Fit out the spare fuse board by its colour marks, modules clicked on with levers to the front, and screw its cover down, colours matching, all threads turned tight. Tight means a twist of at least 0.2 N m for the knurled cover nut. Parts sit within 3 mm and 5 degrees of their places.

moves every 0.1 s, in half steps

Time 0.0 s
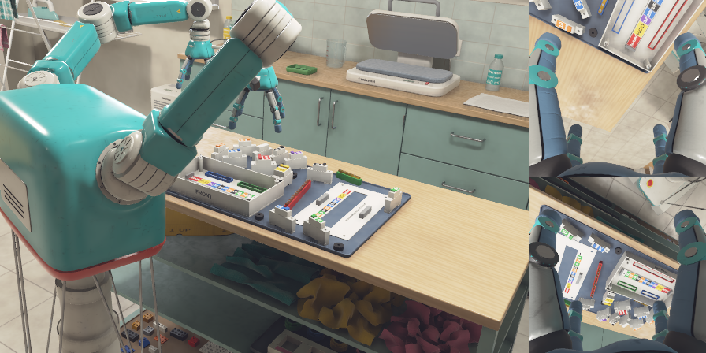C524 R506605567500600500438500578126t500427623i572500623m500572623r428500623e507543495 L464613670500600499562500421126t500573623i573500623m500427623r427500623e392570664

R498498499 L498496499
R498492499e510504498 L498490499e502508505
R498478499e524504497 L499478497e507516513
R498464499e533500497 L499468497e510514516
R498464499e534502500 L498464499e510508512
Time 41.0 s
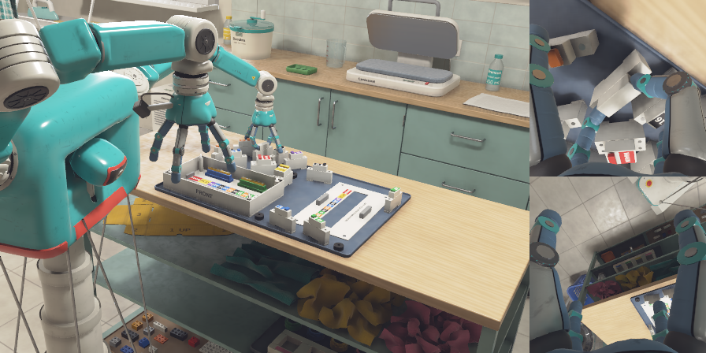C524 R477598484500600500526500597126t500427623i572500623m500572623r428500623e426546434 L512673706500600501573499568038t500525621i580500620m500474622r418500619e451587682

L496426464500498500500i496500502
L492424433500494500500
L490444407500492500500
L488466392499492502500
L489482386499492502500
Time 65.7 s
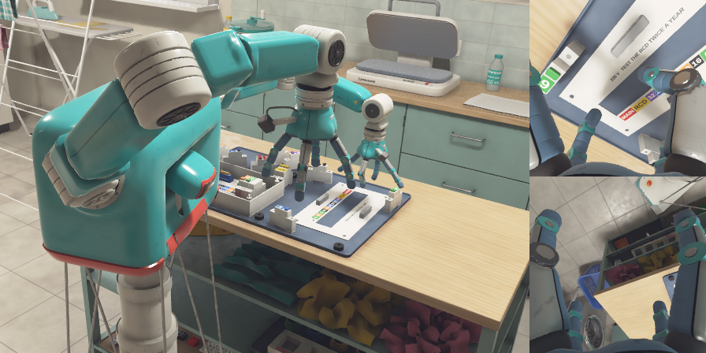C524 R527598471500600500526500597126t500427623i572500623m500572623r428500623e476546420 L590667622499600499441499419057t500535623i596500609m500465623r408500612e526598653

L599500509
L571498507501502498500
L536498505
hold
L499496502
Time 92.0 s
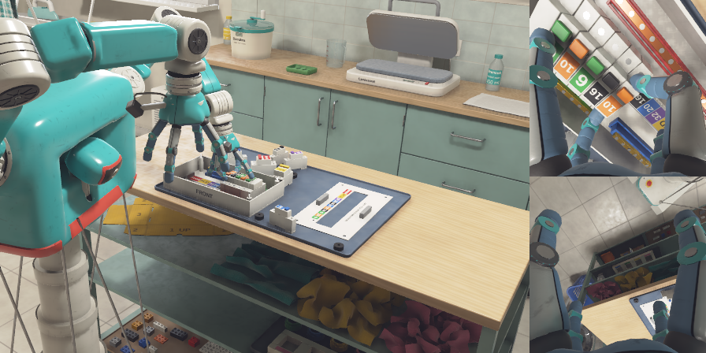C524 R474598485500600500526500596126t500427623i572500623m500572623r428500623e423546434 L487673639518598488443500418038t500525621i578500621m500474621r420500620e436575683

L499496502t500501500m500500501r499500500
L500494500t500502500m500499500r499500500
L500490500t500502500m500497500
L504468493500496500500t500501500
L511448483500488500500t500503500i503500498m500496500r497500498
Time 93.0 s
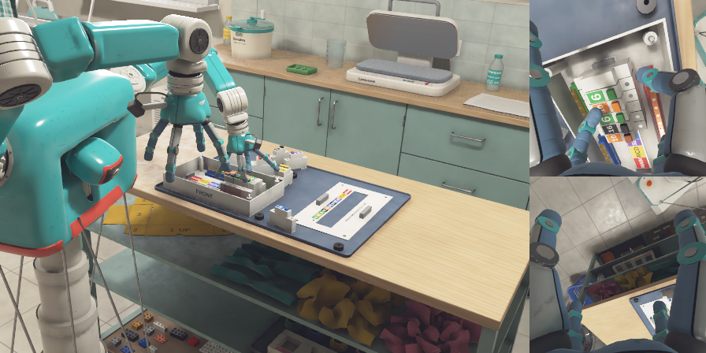C524 R474598485500600500526500596126t500427623i572500623m500572623r428500623e423546434 L502665620521598498493500400054t500534623i589500614m500466623r411500615e456588679

L570500399501416498500t500501500e628576418
L570502399501418498500e615568400
L569502401498420499500i503500497e598556389
L559502413498430499500r497500497e575538399
L543502434501448498500i503500497r497500497
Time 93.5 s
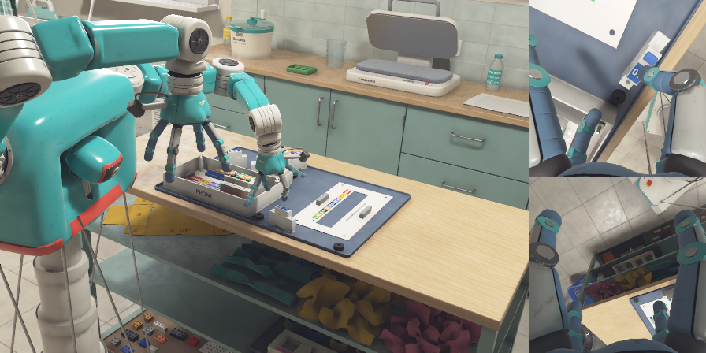C524 R474598485500600500526500596126t500427623i572500623m500572623r428500623e423546434 L520666596516598512558500419057t500535623i594500611m500465623r407500611e485604653

L525498461501468498500i502500498r497500497
L507496486
L498498499498498499500
Li502500498
hold
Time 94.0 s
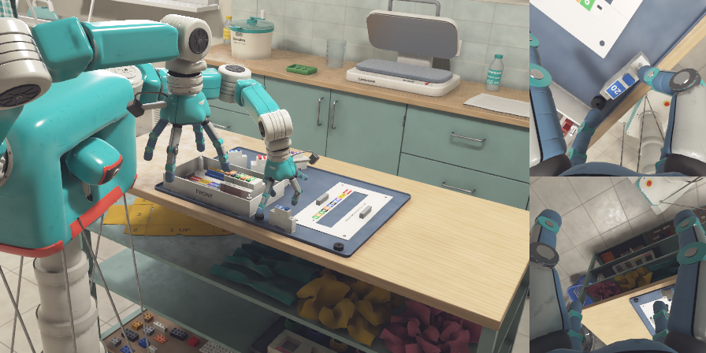C524 R474598485500600500526500596126t500427623i572500623m500572623r428500623e423546434 L524667589514598515573500432057t500535623i593500612m500465623r407500611e488606647

hold
Li502500498
hold
Li502500498
Li502500498
hold
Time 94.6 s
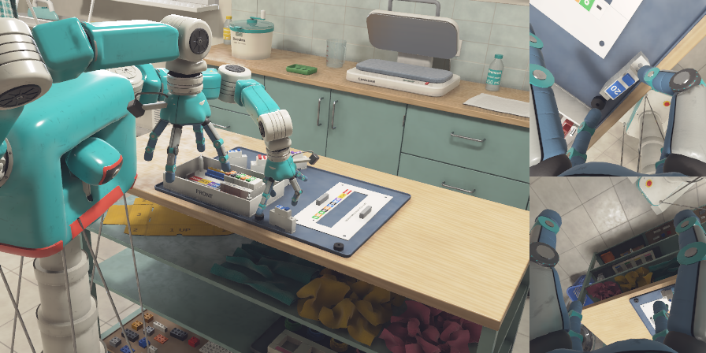C524 R474598485500600500526500596126t500427623i572500623m500572623r428500623e423546434 L524667589514598515573500432057t500535623i590500614m500465623r407500611e488606647

hold
hold
Li504500497e503476499
Le504456497
Le505454491
Li503500497e505454491
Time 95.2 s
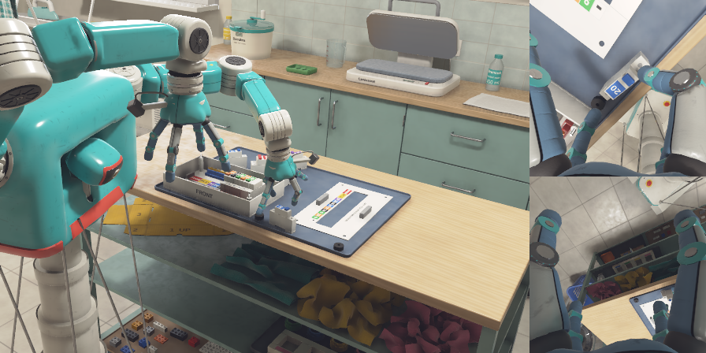C524 R474598485500600500526500596126t500427623i572500623m500572623r428500623e423546434 L524667589514598515573500432057t500535623i593500611m500465623r407500611e489599646

Re500500500 Li503500497e503458490
Li503500497e503456486
L499496502i502500498e501462489
Le500480496
hold
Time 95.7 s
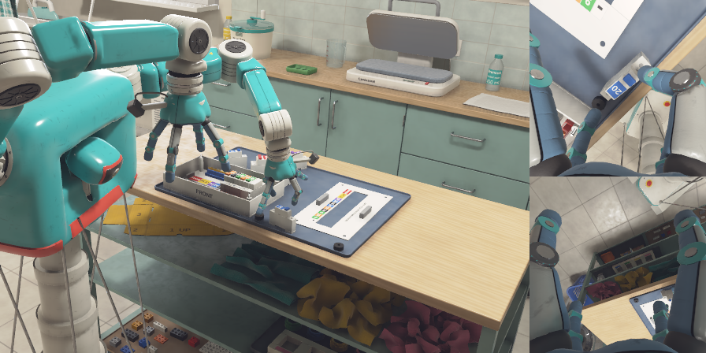C524 R474598485500600500526500596126t500427623i572500623m500572623r428500623e423545434 L524667589514598515573500432057t500535623i592500612m500465623r407500611e490589644

Li502500498
Li504500496
hold
L498500499
L498518499
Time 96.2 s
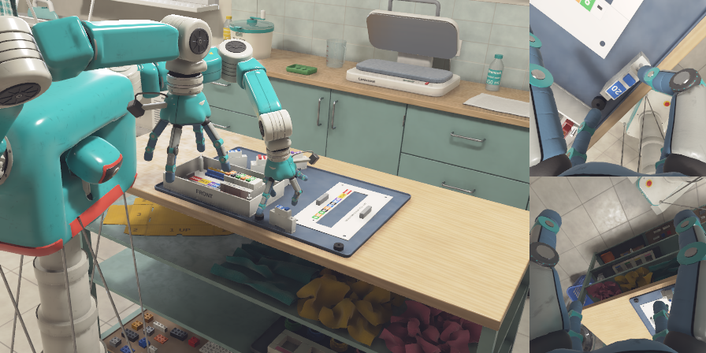C524 R474598485500600500526500596126t500427623i572500623m500572623r428500623e423545434 L524667589514598515573500432057t500535623i592500612m500465623r407500611e490589644

L498534499498500499500
L499538502t500492498i503500497m500511497r498500498
L499530502t500498500i504500496m500503500r497500497
L499516502t500490497i503500497m500514496r498500499
Lt500502501i506500495m500497502r497500497
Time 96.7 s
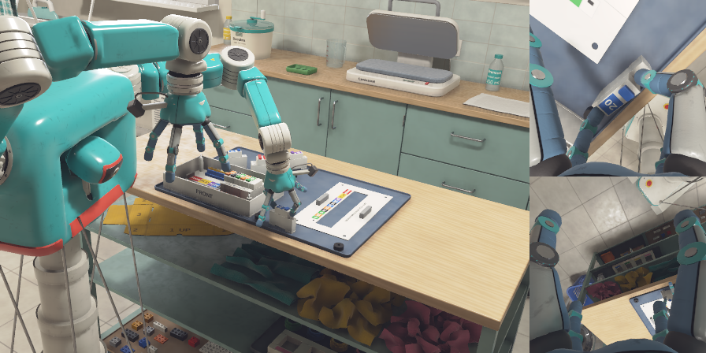C524 R474598485500600500526500596126t500427623i572500623m500572623r428500623e423545434 L524676589514598514573499432046t500530622i592500612m500471622r407500611e491594643

L498496499r497500497
Lt500494499i504500497m500509498r499500499
Lt500476490i499500501m500533483r503500503
Lt500464477i495500504m500547463r505500504
Lt500491497i499500500m500513495r501500500
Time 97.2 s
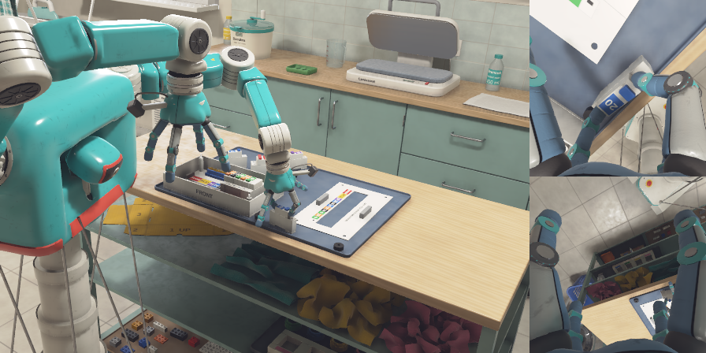C524 R474598485500600500526500596126t500427623i572500623m500572623r428500623e423545434 L524676589514598514573499432038t500527622i594500610m500475621r407500611e491594643

Lt500477488i499500501m500532481r501500501
Lt500465476i495500504m500545462r505500504
Lt500464475i495500504m500546460r505500504
hold
Li494500504m500546460r506500504
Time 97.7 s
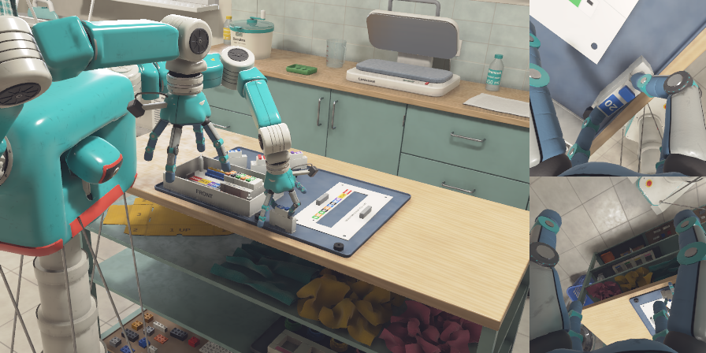C524 R474598485500600500526500596126t500427623i572500623m500572623r428500623e423545434 L524676589514598514573499432038t500526621i589500615m500475621r412500615e491594643

Li494500504r506500504
hold
L497492501i494500503r505500503
L492468507
L484442519500506500500i496500502
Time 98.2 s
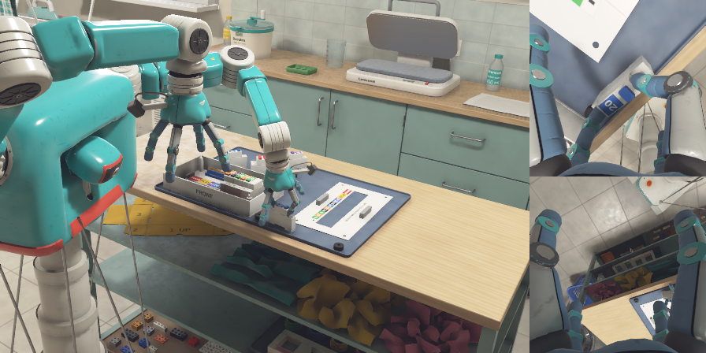C524 R475598485500600500526500596126t500427623i572500623m500572623r428500623e423545434 L524673589514598514573499432038t500526621i581500619m500475621r419500619e490592644

L467430542500530500500i495500502r502500501
L449430564500552500500
L436442580500562500500
L432458587499564502500i498500501r502500501
L431474590501568503500
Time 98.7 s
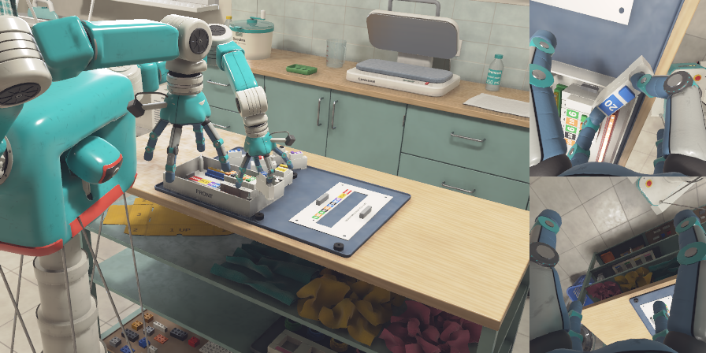C524 R474598485500600500526500596126t500427623i572500623m500572623r428500623e423545434 L510657607520598506535499406038t500526621i576500621m500475621r421500620e472581666

L428484591502570501500
L428492591500572500500
L430496592499572502500
L430498592499570502500e354486542
L432498587500566500500
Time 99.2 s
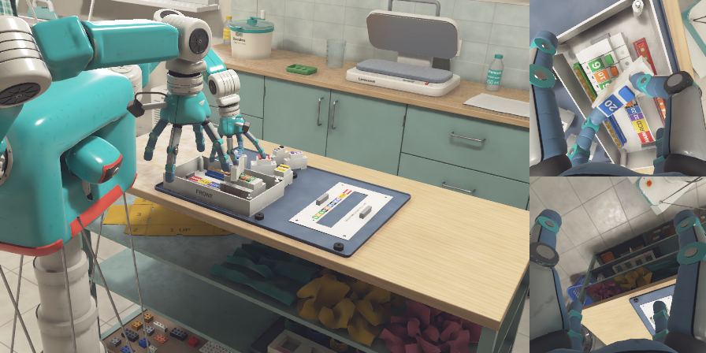C524 R474598485500600500526500596126t500427623i572500623m500572623r428500623e423546434 L493655629519598494476499403038t500526621i575500622m500475621r422500621e435576684

L447496567500552500500
L464498547500536500500
L484498523500520500500
L495498509
hold
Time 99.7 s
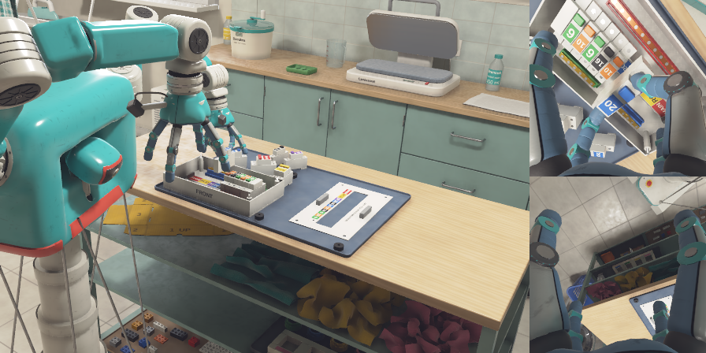C524 R474598485500600500526500596126t500427623i572500623m500572623r428500623e423546434 L483655642517598487443499418038t500526621i575500622m500475621r422500621e418575685

hold
L502516501502500501500
L504538502
L504554500
L503558499
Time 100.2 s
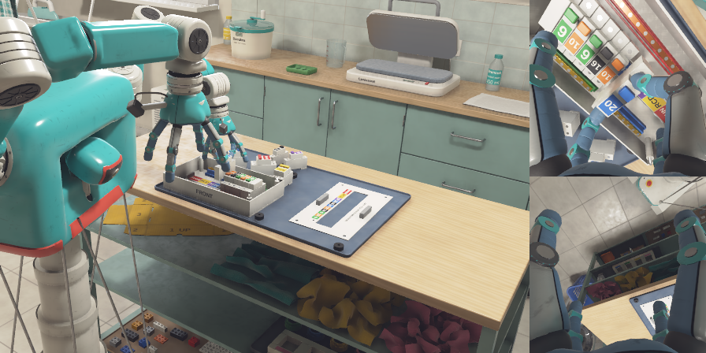C524 R474598485500600500526500596126t500427623i572500623m500572623r428500623e423546434 L484663642516598488443499418038t500526621i575500622m500475621r422500621e423575685

L501548498
L500534500
L500524500
L500518500
L500516500501500498500
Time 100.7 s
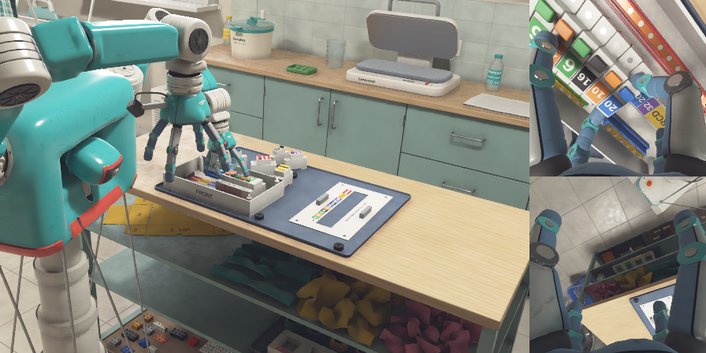C524 R474598485500600500526500596126t500427623i572500623m500572623r428500623e423546434 L484673642516598487443499418038t500525621i575500622m500474621r422500621e431577685

L497518501
L498518504
L498518504
hold
hold
L499508502
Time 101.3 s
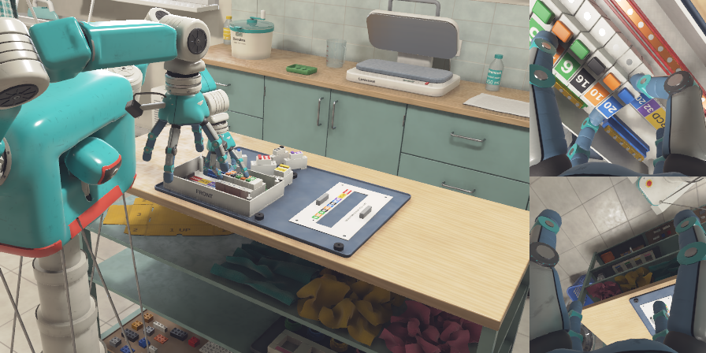C524 R474598484500600500526500596126t500427623i572500623m500572623r428500623e423546434 L484674641518598488443500418037t500525620i575500622m500474621r422500621e431577685

L499502502t500472484m500540474r501500500
L499498502t500490496m500516494
L499494502t500501500m500500501r499500500
L499492502t500502500m500499500r499500500
L499488502t500502500m500498500
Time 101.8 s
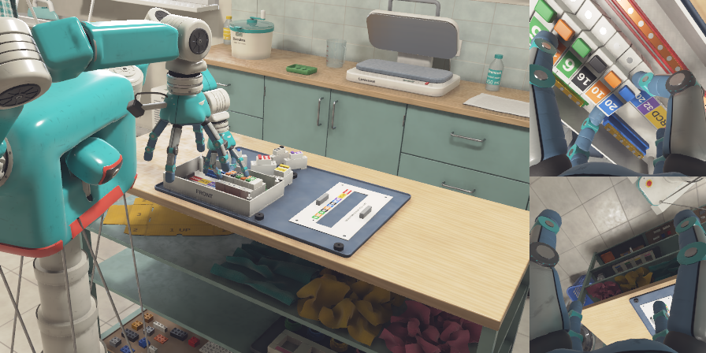C524 R474598485500600500526500596126t500427623i572500623m500572623r428500623e423546434 L484673642517598488443499418042t500528621i575500622m500473622r421500621e430576685

L501466503m500498499
L505444507500492500500t500501499m500497499e462496503
L518456525500460500500t500502500i505500498m500496500r496500498e470500505
L532480546500426500500t500504501i511500494m500495501r491500494
L542494558500410500500t500504502i512500494r488500492
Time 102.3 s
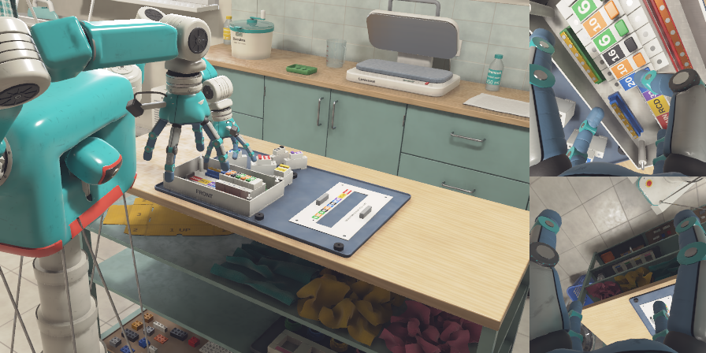C524 R474598485500600500526500596126t500427623i572500623m500572623r428500623e423546434 L488664648519598493470500405049t500531621i579500620m500469622r418500619e425576686

L544498559500408500500i513500491m500497502r489500492
L546498560500408500500t500502501i511500492m500498501r490500493
L545500562500408500500i505500496r493500495
L546500560500408500500t500501500i504500497m500499500
L545500557500408500500r498500498
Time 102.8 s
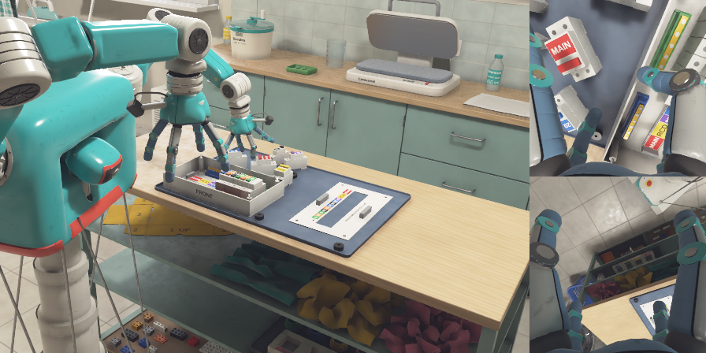C524 R474598485500600500526500596126t500427623i572500623m500572623r428500623e423546434 L501664665517598510554499416055t500534623i591500613m500465623r405500609e433577685

L543500556503408499500i503500497r499500499
L545500557503408499500i503500497r498500498
L544502559500408500500i503500497r497500497
L546502560500408500500i502500498
L546500560501408498500i504500496e561514478
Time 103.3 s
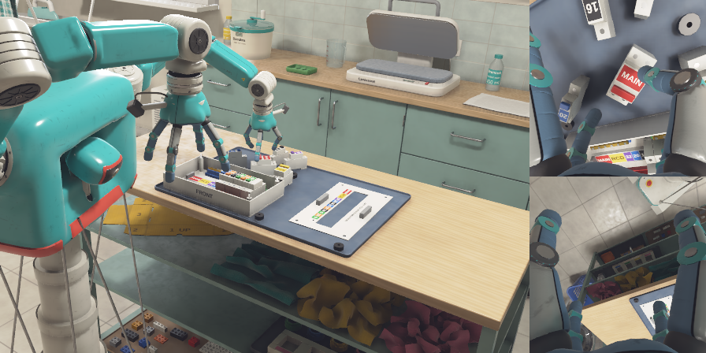C524 R474598485500600500526500596126t500427623i572500623m500572623r428500623e423546434 L513666681502598520599500488057t500535623i592500612m500465623r406500610e448581682

L546500560503410499500e563518474
L547498561503410499500e568526470
L541502560500412500500
L536498548501430498500
L525498533501452498500
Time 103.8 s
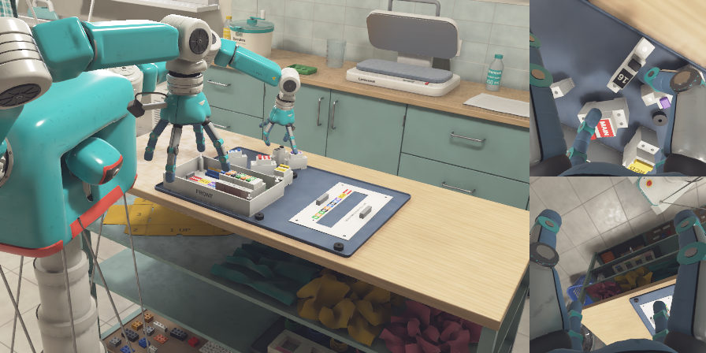C524 R474598485500600500526500596126t500427623i572500623m500572623r428500623e423546434 L524667696486598516577501564057t500535623i592500612m500465623r406500610e465588673

L512496520501474498500
L503496508
hold
hold
L498518504
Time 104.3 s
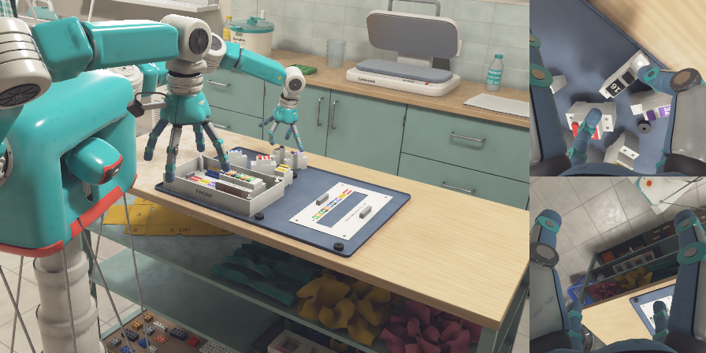C524 R474598485500600500526500596126t500427623i572500623m500572623r428500623e423546434 L526667698485598514569500572057t500535623i592500612m500465623r406500610e468590672

L498536504t500498500m500502500r498500498
L499540502502502501500t500494499i503500497m500510498r499500499
L500532500t500498500i504500496m500502500r498500498
L497518501500500500500t500492498i503500497m500513497r499500499
Lt500502501m500497501r497500497
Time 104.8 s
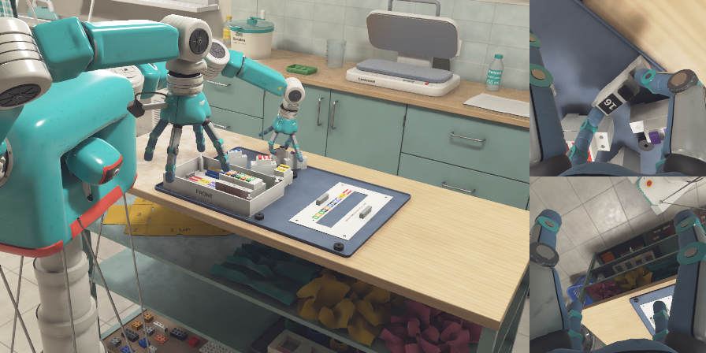C524 R474598485500600500526500596126t500427623i572500623m500572623r428500623e423546434 L526676699485598515570500572047t500531622i592500612m500471622r406500611e470595670

Lt500502501
Lt500496499i504500496m500508498r498500498
Lt500477490i502500498m500532484r500500499
Lt500464479i499500500m500547465r502500502
Lt500464475i497500502m500546459r504500503
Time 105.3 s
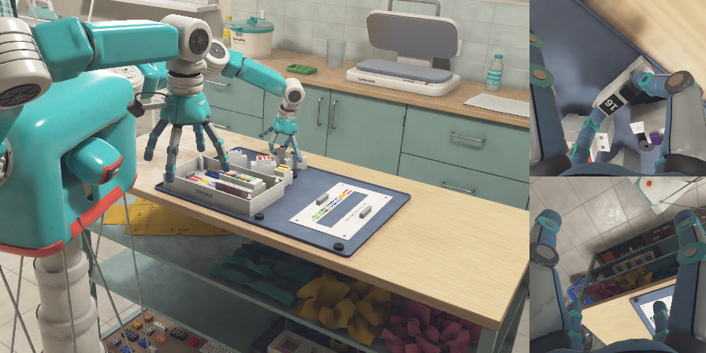C524 R474598485500600500526500596126t500427623i572500623m500572623r428500623e423546434 L526676699485598515570500572039t500527622i590500614m500475621r409500613e470595671

Lt500464474i497500502m500546459r504500503
Lt500464475i498500502r504500503
Lr505500503
Lt500465476r505500503
hold
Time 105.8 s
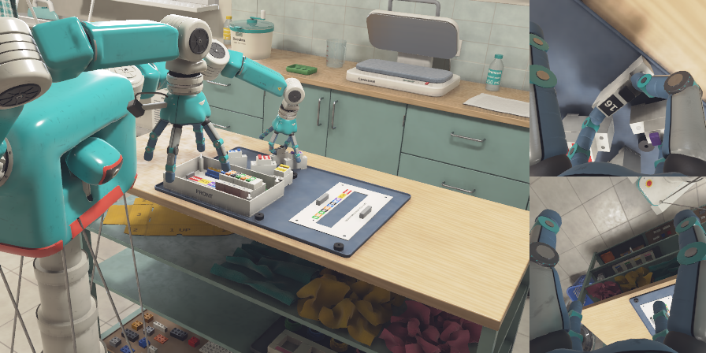C524 R474598485500600500526500596126t500427623i572500623m500572623r428500623e423546434 L526676699485598515570500572038t500526621i585500617m500475621r414500617e470595671

Li499500501r504500502
Li498500501r505500502
L500496500
Li499500500r505500502
hold
L500496500
hold
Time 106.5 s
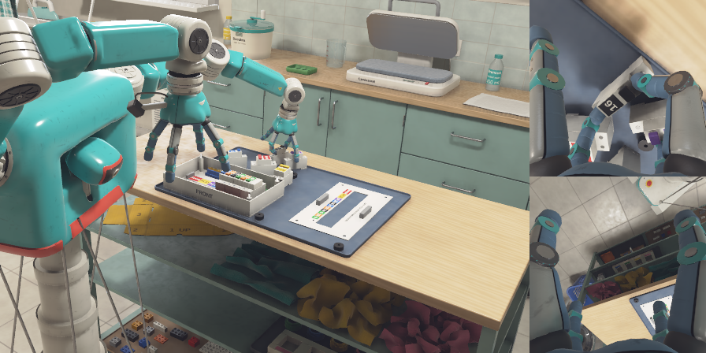C524 R474598485500600500526500596126t500427623i572500623m500572623r428500623e423546434 L526676699485598515570500572038t500526621i580500620m500475621r423500621e470595670

hold
L490468493
L483442485500506500500
L474438473500536500500
L463448463500568500500
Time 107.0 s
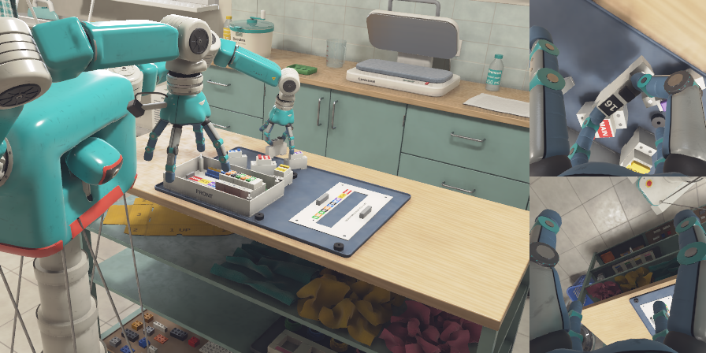C524 R474598485500600500526500596126t500427623i572500623m500572623r428500623e423546434 L522665694488598518582500557038t500526621i580500620m500475621r424500621e464587674

L456456455500586500500
L451462447499592502500
L445468440499592502500
L445474437497592501500
L445482440497592501500
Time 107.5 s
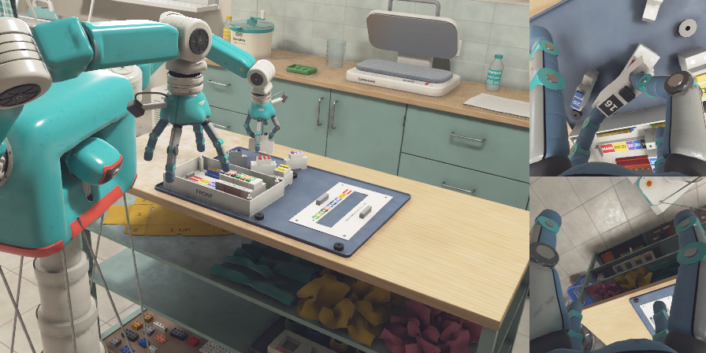C524 R474598485500600500526500596126t500427623i572500623m500572623r428500623e423546434 L510657681504598521598500483038t500526621i580500620m500475621r424500621e442578683

L446488443500592500500
L445492445500594500500e435494512
L448494444499594502500e438500511
L448498444499592502500
L448500444499592502500
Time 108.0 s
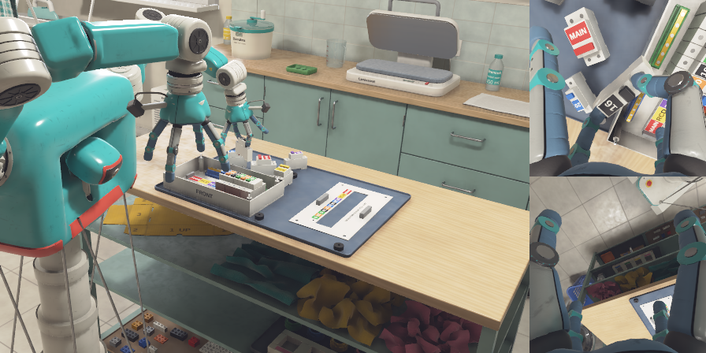C524 R474598485500600500526500596126t500427623i572500623m500572623r428500623e423546434 L495655663519598509541500409038t500526621i580500620m500475621r424500621e424576686

L448498444498592499500
L448496444498592499500
L448498444500592500500e464502499
L452498446500590500500e470508500
L462498456500574500500
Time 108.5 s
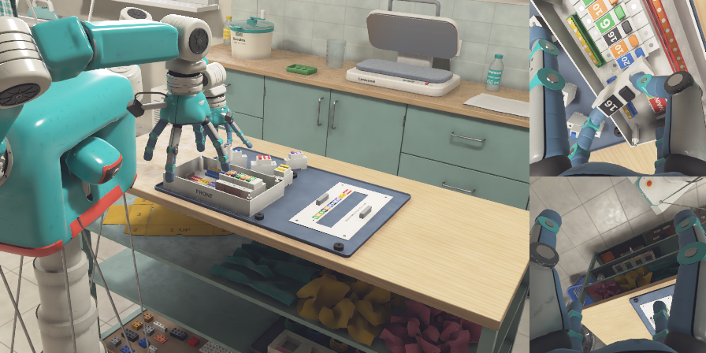C524 R474598485500600500526500596126t500427623i572500623m500572623r428500623e423546434 L482655648520598491459500409038t500526621i580500620m500475621r424500621e413576686

L471498469499552502500
L483498485499528502500
hold
hold
hold
hold
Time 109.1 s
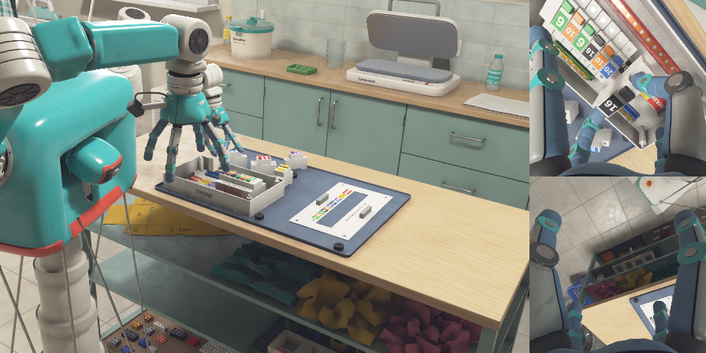C524 R474598485500600500526500596126t500427623i572500623m500572623r428500623e423546434 L479656645517598488443500418038t500526621i580500620m500475621r424500621e412576685

L502514501
L504534500
L505552498
L504560497
L503550499
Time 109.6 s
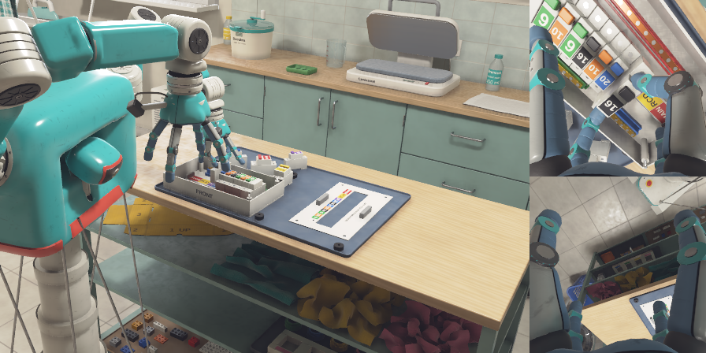C524 R474598485500600500526500596126t500427623i572500623m500572623r428500623e423546434 L480667644517598488443499418038t500526621i580500620m500475621r424500621e420576686

L500536500
L499524502
L500518500
L498516499
L497518501
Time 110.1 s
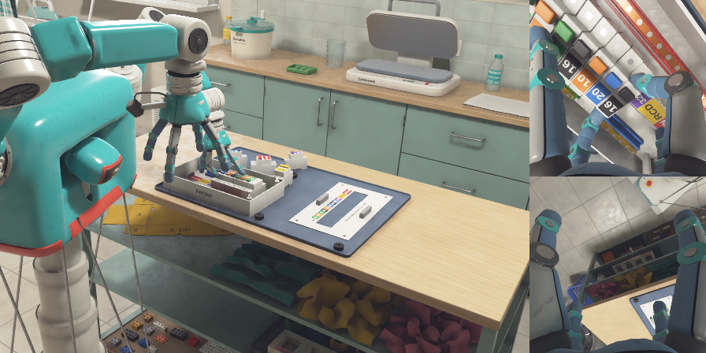C524 R474598485500600500526500596126t500427623i572500623m500572623r428500623e423546434 L480673644518598487443500418038t500526621i580500620m500475621r424500621e426576686

L499518502501500503500
hold
hold
L499508502
L499500502t500473484i504500498m500540473r501500501
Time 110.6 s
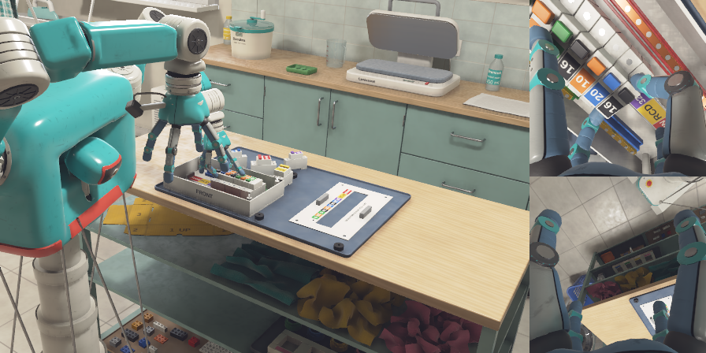C524 R474598484500600500526500596126t500427623i572500623m500572623r428500623e423546434 L480673644517598488443500418037t500525620i580500620m500474621r424500621e426576686

L499496502t500490496i501500499m500516494r501500500
L499494502t500501500i499500500m500500501r500500499
L500492500t500501500i499500501m500498500r499500500
L500488500t500502500i497500502m500497500r499500500
L501464503498498499500i498500501e470502502
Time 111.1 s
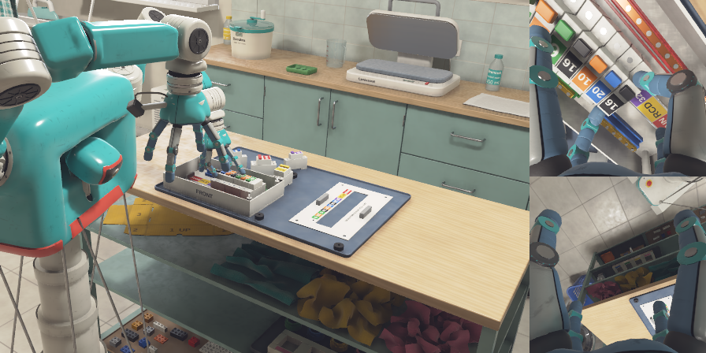C524 R474598485500600500526500596126t500427623i572500623m500572623r428500623e423546434 L480672644516598488443499418044t500529621i581500620m500472622r423500621e425576686

L500442509498490499500t500503500i502500499m500496500r497500498
L501456528500458500500i507500496m500496500r493500496
L506482548502424501500t500503501i512500492m500495501r489500494
L512496563500408500500t500503502r489500494e485500499
L514500568500406500500i505500496m500497501r488500492e490504502
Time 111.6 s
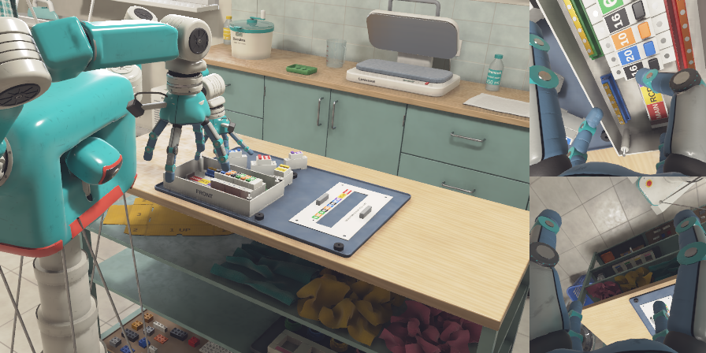C524 R474598485500600500526500596126t500427623i572500623m500572623r428500623e423546434 L482664654520598497489499401053t500533622i587500616m500467623r414500616e416576686

L512500567500404500500t500502501i508500493r491500493e502504501
L511500562500404500500e512500499
L511502557500404500500t500501500i507500494r496500497e518502500
L513502557502404501500e523506503
L513502558502406501500i505500496
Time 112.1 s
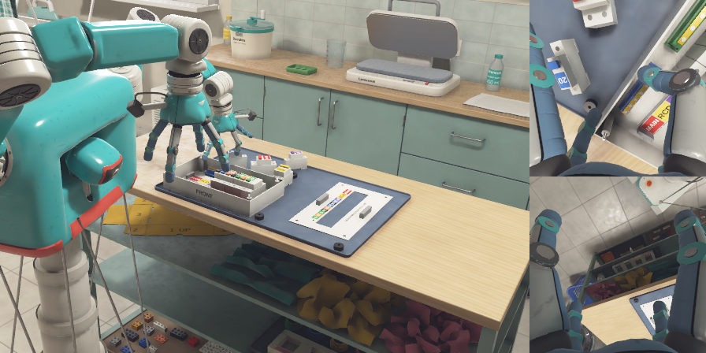C524 R474598485500600500526500596126t500427623i572500623m500572623r428500623e423546434 L486665672514598515572500430056t500535623i591500613m500465623r404500609e419577686

L512504560500406500500i505500496
L512504563500404500500i505500496
L512502560500408500500
L511502548500426500500
L507500535502448501500i501500499
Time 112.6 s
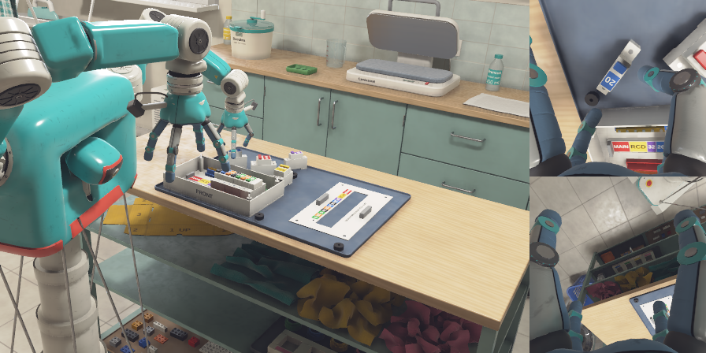C524 R474598485500600500526500596126t500427623i572500623m500572623r428500623e423546434 L489666688499598520600500507056t500535623i596500609m500465623r404500609e427577686

L502498519502472501500
hold
Li501500499
L500498500
L500502500
